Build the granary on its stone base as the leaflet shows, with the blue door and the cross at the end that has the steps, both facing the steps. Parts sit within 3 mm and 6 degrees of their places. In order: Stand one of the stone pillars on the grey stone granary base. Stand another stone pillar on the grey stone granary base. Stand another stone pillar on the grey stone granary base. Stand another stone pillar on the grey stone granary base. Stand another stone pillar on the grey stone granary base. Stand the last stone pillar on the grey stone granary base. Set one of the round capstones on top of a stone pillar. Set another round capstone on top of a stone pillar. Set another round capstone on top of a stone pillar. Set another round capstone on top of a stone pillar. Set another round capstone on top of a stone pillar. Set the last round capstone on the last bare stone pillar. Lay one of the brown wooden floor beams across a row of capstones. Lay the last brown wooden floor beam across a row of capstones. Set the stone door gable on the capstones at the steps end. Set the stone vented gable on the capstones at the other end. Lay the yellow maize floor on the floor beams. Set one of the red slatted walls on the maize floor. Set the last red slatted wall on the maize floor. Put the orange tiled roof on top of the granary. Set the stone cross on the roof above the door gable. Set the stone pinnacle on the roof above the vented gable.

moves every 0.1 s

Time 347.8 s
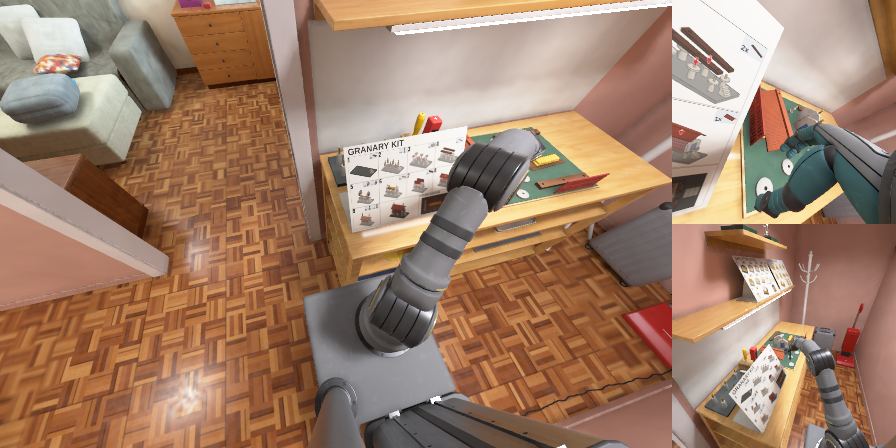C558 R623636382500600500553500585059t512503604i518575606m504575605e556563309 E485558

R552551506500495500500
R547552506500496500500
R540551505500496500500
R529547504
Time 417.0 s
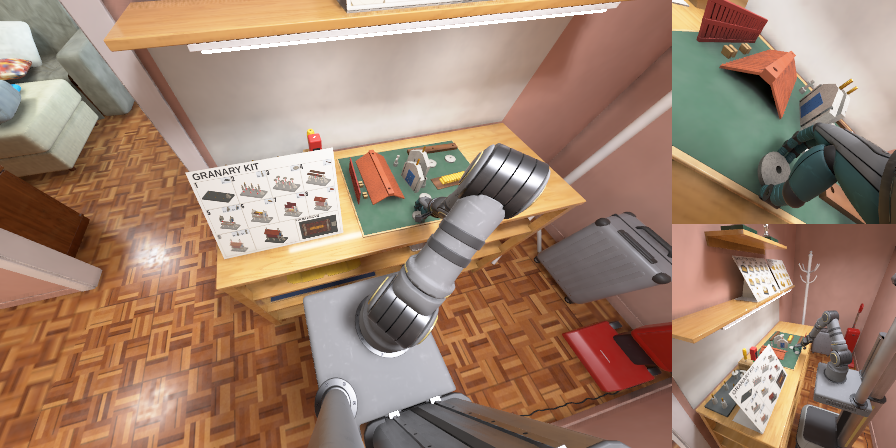C558 R577673367500600500497500600040t513513604i518565605m503565605e558560304 E485558

R499484501i499490498m500495499
R493472500500498500500
R483462500500496500500
R469458499500494500500t500513499i500491499
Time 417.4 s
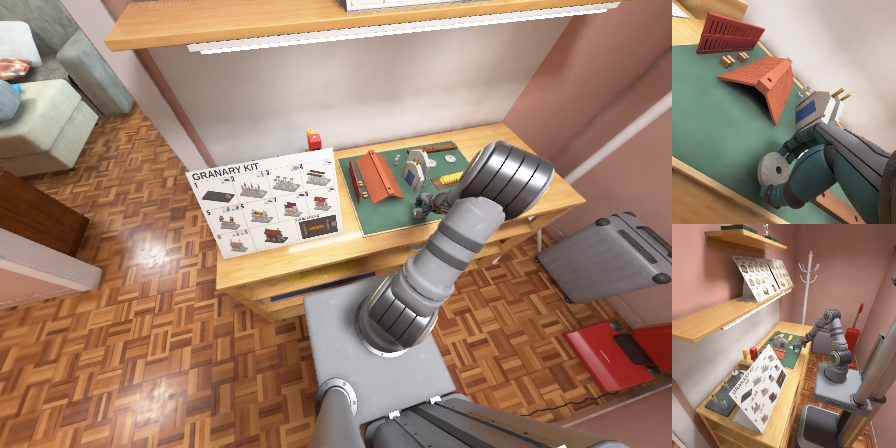C558 R575666367500600500496500600039t513512604i517564605m503564605e555556301 E485558

R457457499500492500500
R448459498500491500500
R443462498500489500500
R441463498500488500500
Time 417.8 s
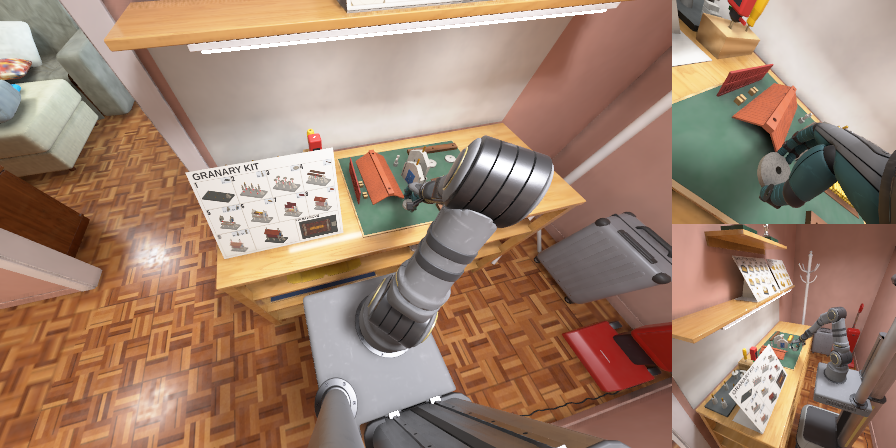C558 R561653366501600501486499599039t512512605i518564605m503564605e544549293 E485558

R440464498500488501500
R440464498499487501500
R440465498499487501500
R441465498499486500500
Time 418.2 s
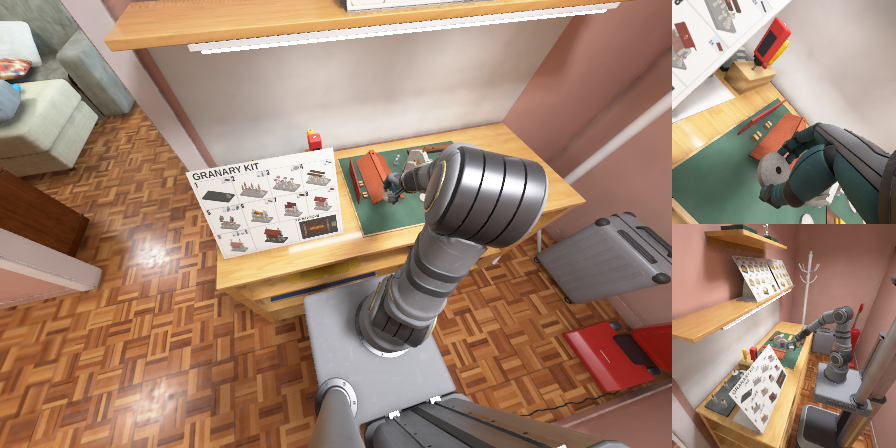C558 R542641366500600501473500596039t512512605i518564605m503564605e535544284 E485558

R440465498500486500500
R440464498500486500500
R440464499500486501500
R440464499500486501500
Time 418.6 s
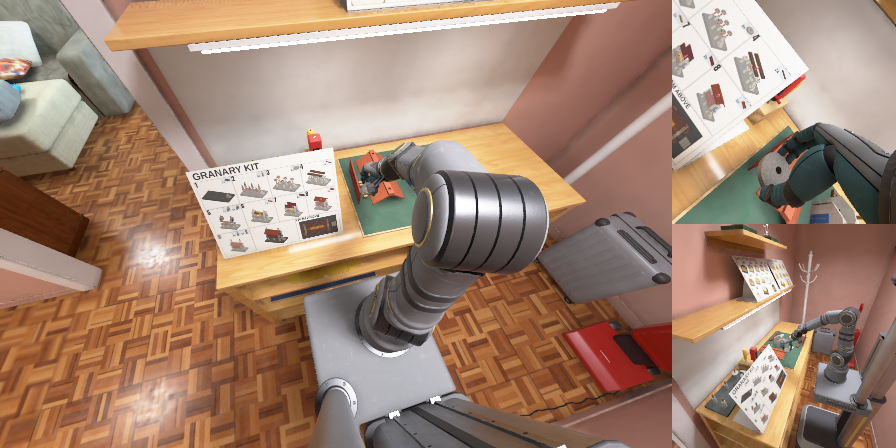C558 R522630365501600501458500591039t512512605i518564605m503564605e530543275 E485558

R440464499500486501500
R440464498500486500500
R440464498499486500500
R440464498499487500500
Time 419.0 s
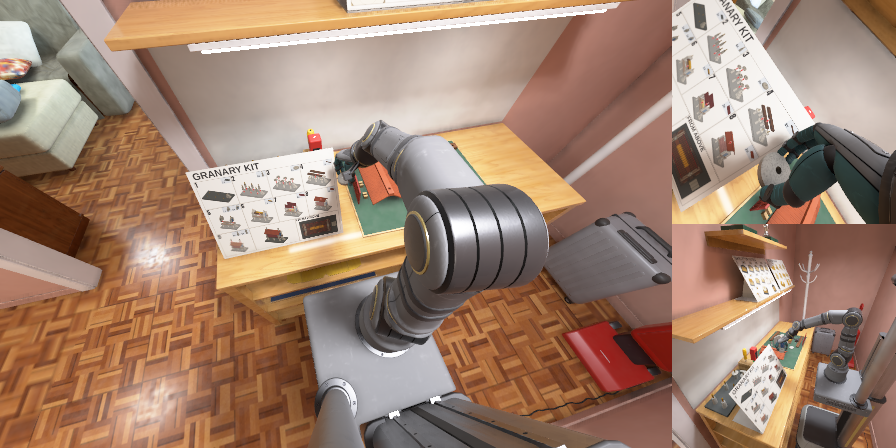C558 R503619364501600501445500583039t512512605i518564605m503564605e527543272 E485558

R440464499499488501500
R441465499500489501500
R442465499500489501500
R446467499500491500500
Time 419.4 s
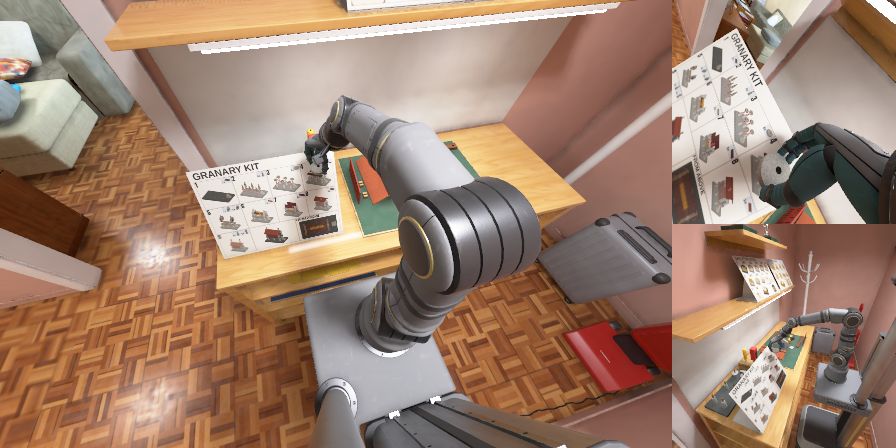C558 R484608364500600500435500576039t512512605i518564605m503564605e527543273 E485558

R452471499500492500500t502513498m500497500
R464478499
R478487500500497501500
R490493500
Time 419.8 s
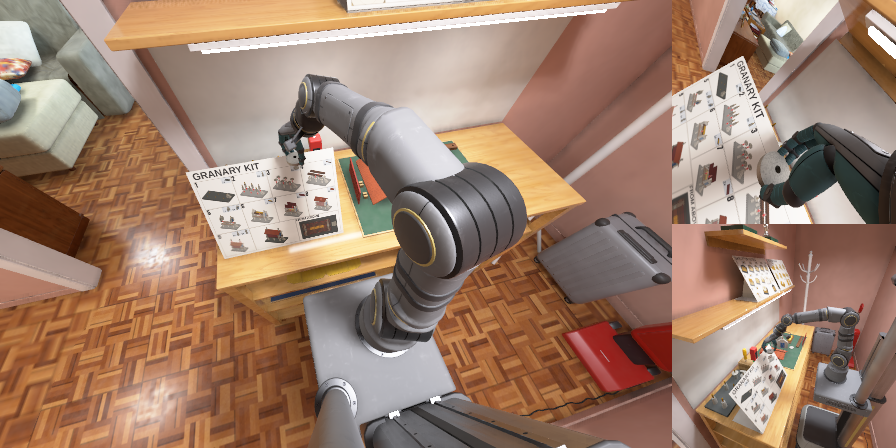C558 R471600363501600500430500571039t513513605i518564605m503564605e526543277 E485558

hold
hold
hold
R501500501
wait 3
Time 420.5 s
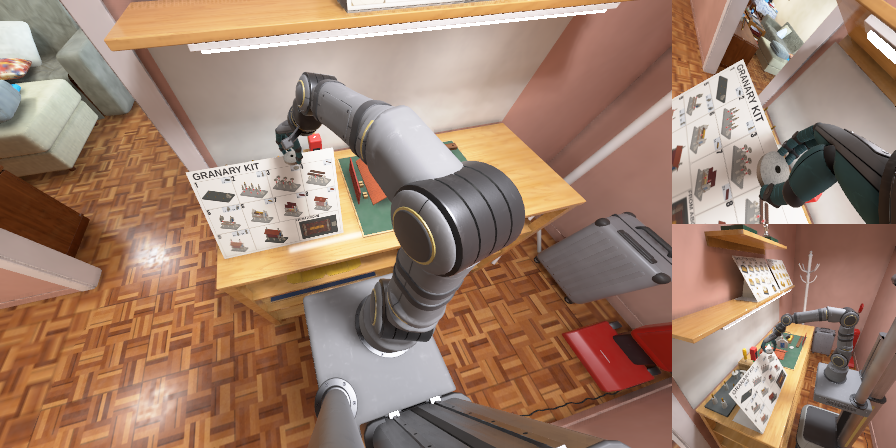C558 R470599363500600500429500571039t513513605i518564605m503564605e526543277 E485558

R501500501
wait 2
B499501499
B498506496
B495512491
B492519486
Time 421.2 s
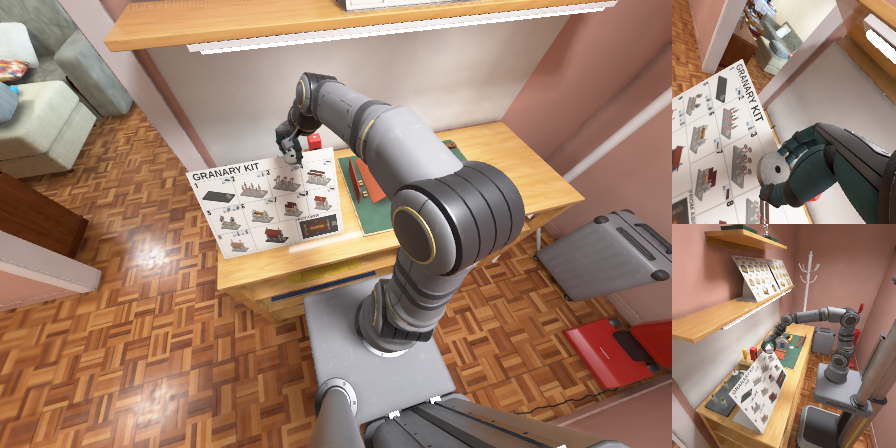C559 R470599363500600500429500571039t513513605i518564605m503564605e526543277 E485558

B489526481
B487533476
B484539471
B482544467
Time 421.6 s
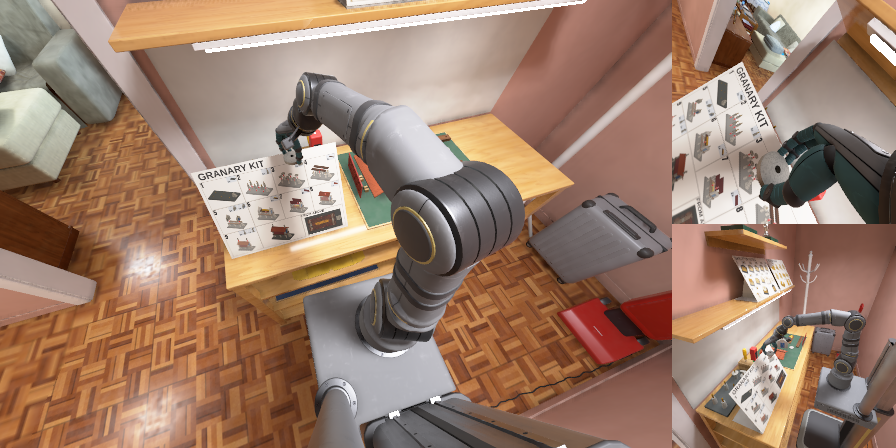C559 R470599363500600500429500571039t513513605i518564605m503564605e526543277 E485558

B481549463
B479554460
R500500501 B477559457
B476562454
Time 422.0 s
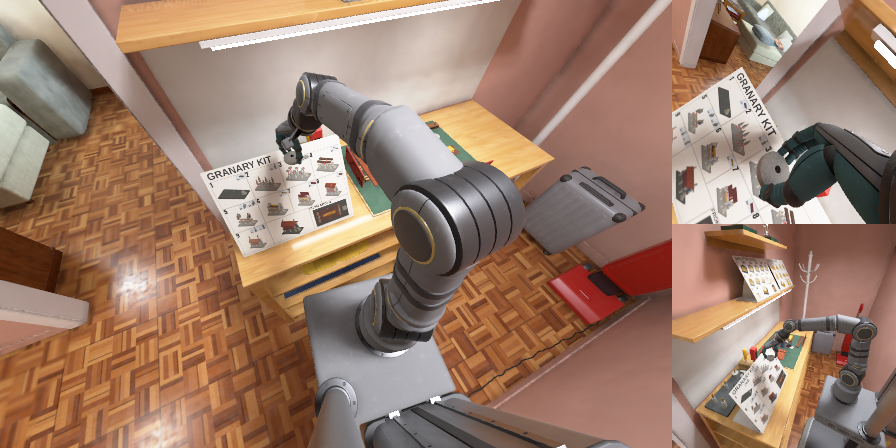C559 R471599363500600500429500571039t513513605i518564605m503564605e524543275 E485558

B475565452
B474567450
B474569449
B474571448
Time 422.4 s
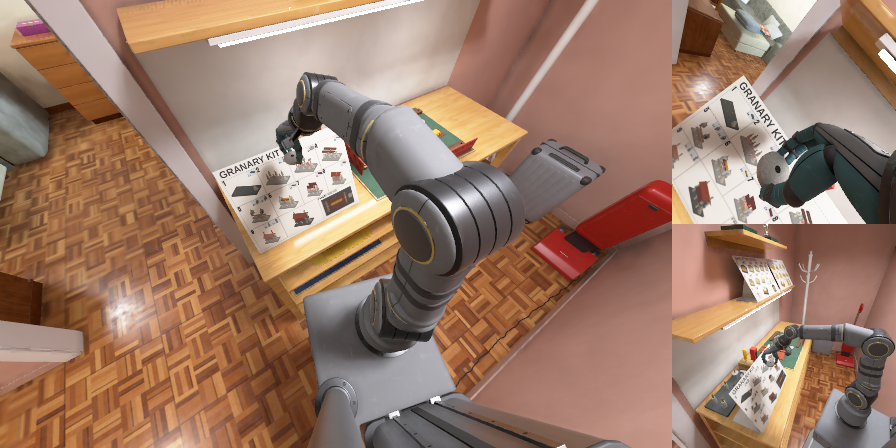C558 R471599363500600500429500571039t513513605i518564605m503564605e526543278 E485558

Rt500513498m501497500 B473571448
B473570448
B474569449
B475568450
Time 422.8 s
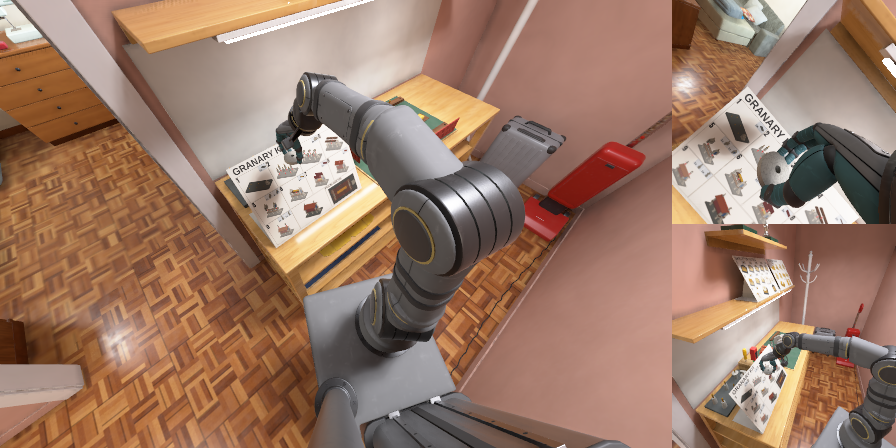C558 R471599364500600500429500571039t512513605i518564605m504564606e526543278 E485558

B475565452
B476562454
B477558457
B479554460
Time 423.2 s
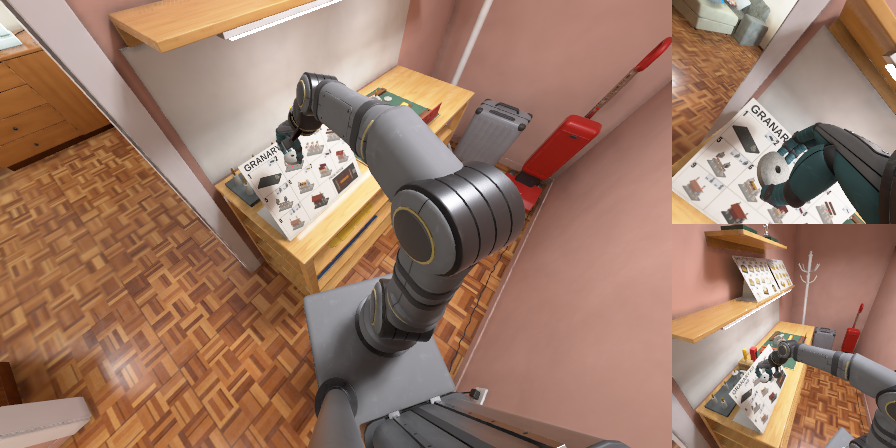C558 R471599364500600500429500571039t512513605i518564605m504564606e526543278 E485558

B481549463
B483544467
B485538472
B487532477
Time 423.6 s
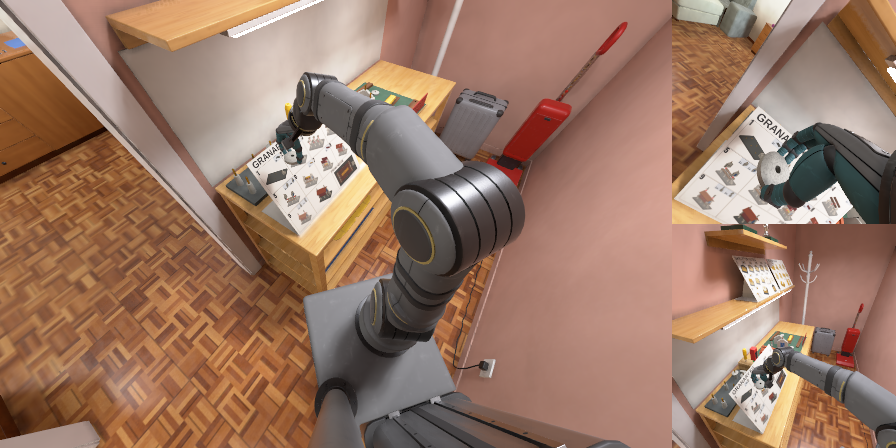C558 R471599364500600500429500571039t512513605i518564605m504564606e527543278 E485558

Rt502512498m500496499 B489525481
B492518486
B495512491
B498506495
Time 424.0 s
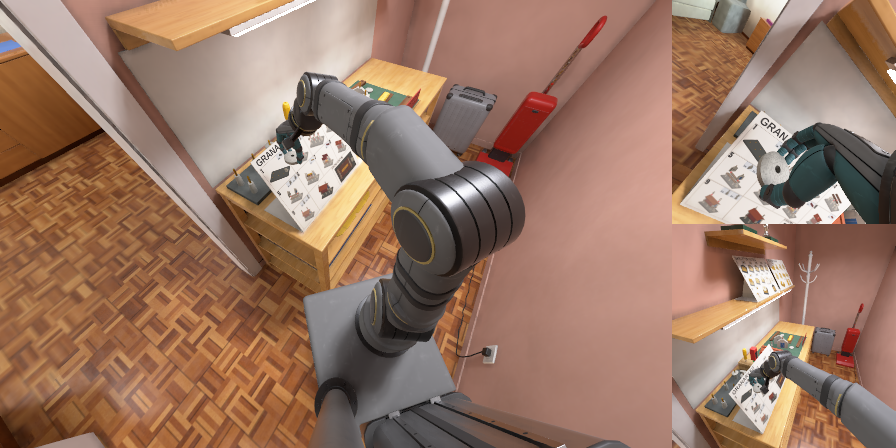C558 R471599364500600500429500571039t513513605i518564605m503564605e526543278 E485558

B500506494
B501512487
B502522476
B503532465
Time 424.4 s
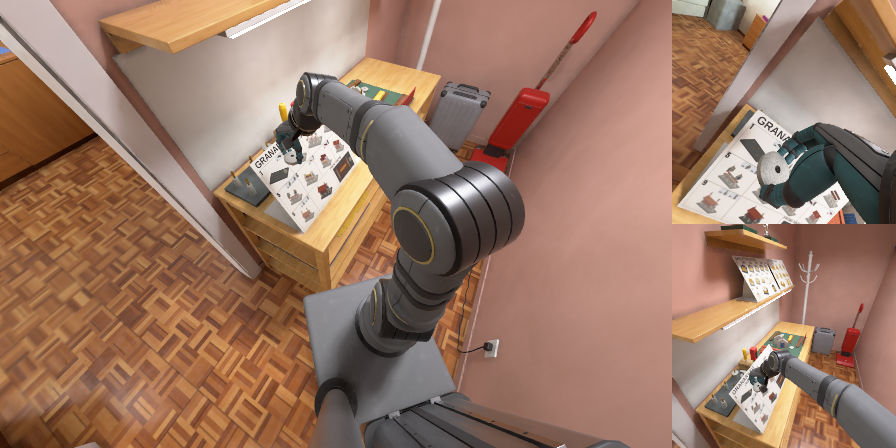C558 R470599363500600500429500571039t513513605i518564605m503563605e525543277 E485558

B505541456
B506548447
B508555439
B509562432
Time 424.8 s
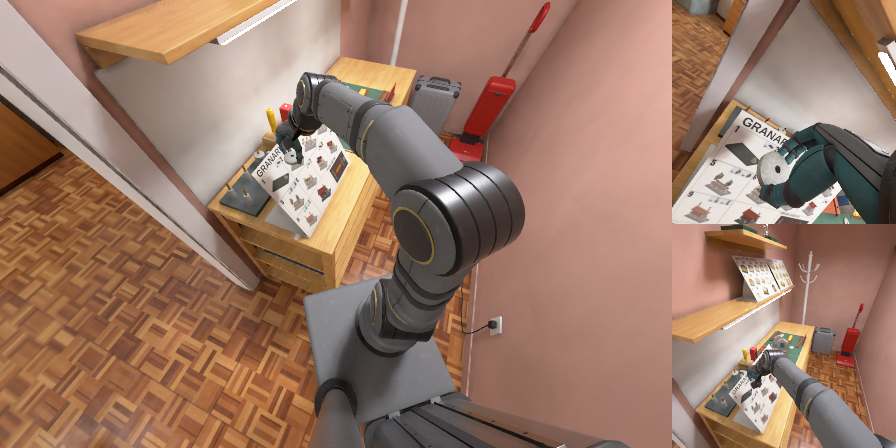C558 R471599363500600500429500571039t513513605i518564605m503563605e523543277 E485558

B510566427
B510569424
B510571422
B510572422
